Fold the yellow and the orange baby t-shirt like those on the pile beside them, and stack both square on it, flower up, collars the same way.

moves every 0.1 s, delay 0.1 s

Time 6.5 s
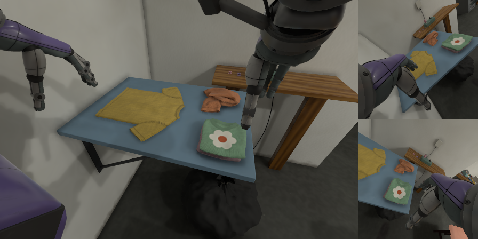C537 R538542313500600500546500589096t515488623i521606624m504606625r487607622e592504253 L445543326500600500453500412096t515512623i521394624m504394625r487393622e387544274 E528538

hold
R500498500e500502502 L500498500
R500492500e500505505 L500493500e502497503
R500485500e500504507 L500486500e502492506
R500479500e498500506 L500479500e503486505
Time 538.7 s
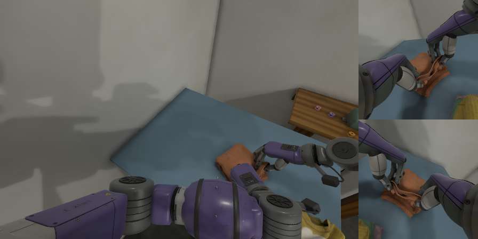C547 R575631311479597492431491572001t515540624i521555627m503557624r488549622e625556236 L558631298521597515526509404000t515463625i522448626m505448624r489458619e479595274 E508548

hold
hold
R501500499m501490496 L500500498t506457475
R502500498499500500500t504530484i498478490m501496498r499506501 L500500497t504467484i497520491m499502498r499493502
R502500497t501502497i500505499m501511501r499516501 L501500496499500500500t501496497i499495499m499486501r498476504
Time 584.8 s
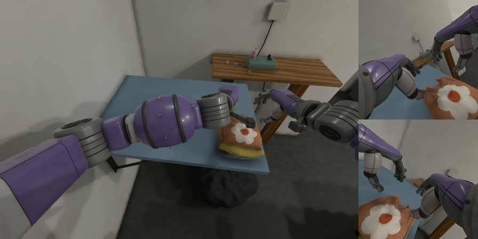C547 R574598346479590539490458590052t515513624i521580626m504581626r487581622e623560239 L550598349530590533469542415052t515487624i521420625m504420625r487419621e454575298 E508548

R498501491505500499500 L500500491505500499500
R498501490506500499500 L499501490506500499500
R497501488507500499500 L499501488507501499500
R497501487507500500500 L499501486507501499500
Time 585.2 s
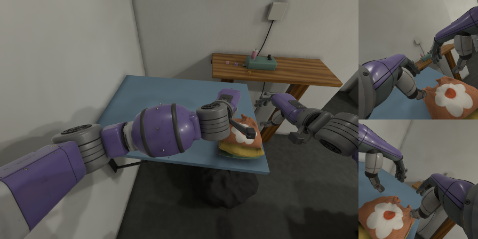C547 R573598342480586547490451586052t515513624i521580626m504581626r487581622e623563234 L550598345531586540469549419052t515487624i521420625m504420625r487419621e452578295 E508548

R497501486507500500500 L500501486508500499500e496507494
R498501485508500499500 L499501485508500498500
R497501485509499499500 L499501484508500498500
R496501484509499499500 L499501483509500499500
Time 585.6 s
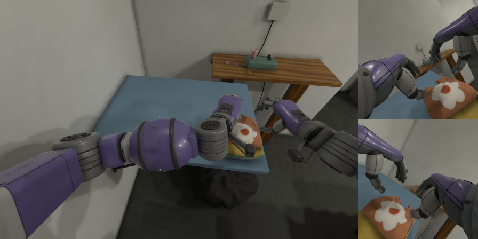C547 R572598336480580556489441580052t515513624i521580626m504581626r487581622e622567225 L549598339533580549470559425052t515487624i521420625m504420625r487419621e450582292 E508548

R497501483509500500500 L499501483509500499500
R497503483509500499500 L498502483509500499500
R497505482508500499500 L498505482508500499500
R497507482508500499500 L498507482508500499500e496509490
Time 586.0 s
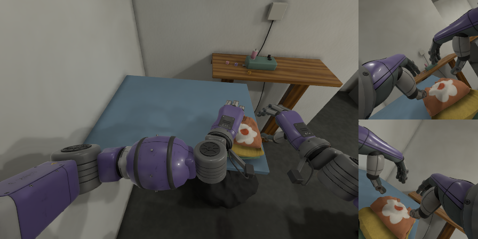C547 R571599329481573566488432572052t515513624i521580626m504581626r487581622e617575214 L549599332534573559471568433052t515487624i521420625m504420625r487419621e449587288 E508548

R498510482508500499500 L498509481508500499500e496509490
R498511483508500499500 L498511483508500499500e497510489
R498512485507500499500 L498512485507500499500e497510489
R498512488506500499500 L498512489506500499500
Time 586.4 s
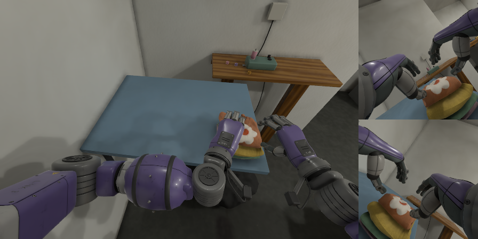C547 R570602323482565574487424564052t515513624i521580626m504581626r487581622e607585202 L548603325535565567472576441052t515487624i521420625m504420625r487419621e448591283 E508548

R499512492506500499500 L499511492506500499500
R500512494505500500500 L499512494505500500500
R499511495503500500500 L500511495503500500500
R499511496502500500500 L500511496502500500500
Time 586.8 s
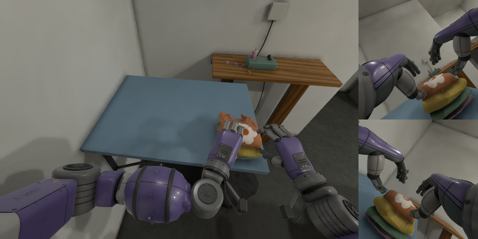C547 R570607320482560578486420558052t515513624i521580626m504581626r487581622e597592196 L548607323536560571472580447052t515487624i521420625m504420625r487419621e448593280 E508548

R499510497502500500500 L500509497502500499500
hold
R500501500 L500502500
hold
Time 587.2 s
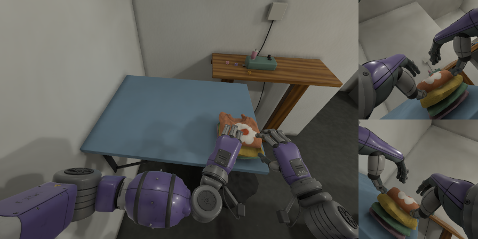C547 R570609319482559579486419557052t515513624i521580626m504581626r487581622e593594195 L548609322536559573473581448052t515487624i521420625m504420625r487419621e448594279 E508548

hold
R499500502 L500500501
R499501504 L500500503
R499501505 L501500506
R499502505 L501500506
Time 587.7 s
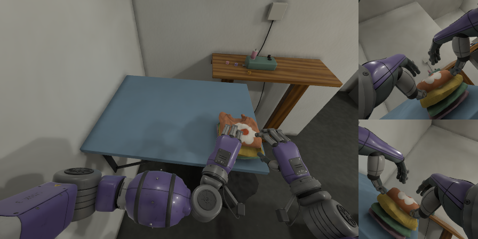C547 R569610320482559579486419557052t515513624i521580626m504581626r487581622e593595196 L548610323536559572473581448052t515487624i521420625m504420625r487419621e448594279 E508548

R499502506 L501501506
R499503506 L501501506
R499503506 L501501506
R499504505 L500502505
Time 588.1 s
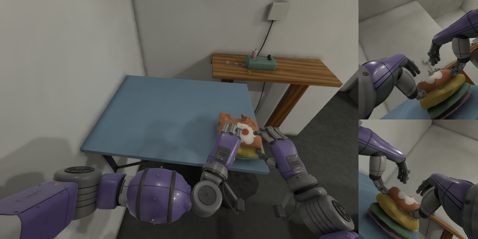C547 R569611323482559579486419557052t515513624i521580626m504581626r487581622e593596199 L548610325536559572473581448052t515487624i521420625m504420625r487419621e448594280 E508548

R499505504 L500504504e501497504
R500506503 L500505503
R500508503 L501506503
R500509502 L501508502
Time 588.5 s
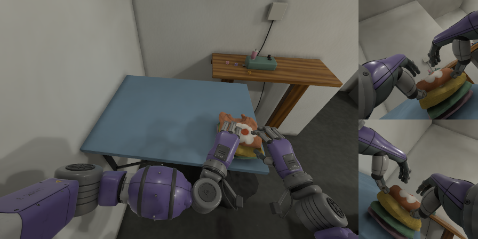C547 R569613324482559579486419557052t515513624i521580626m504581626r487581622e591597200 L548611327536559573473581448052t515487624i521420625m504420625r487419621e449593280 E508548

R500508502 L500508503
R501506503 L500506504
R501504506 L501503506
R501503508 L501502507
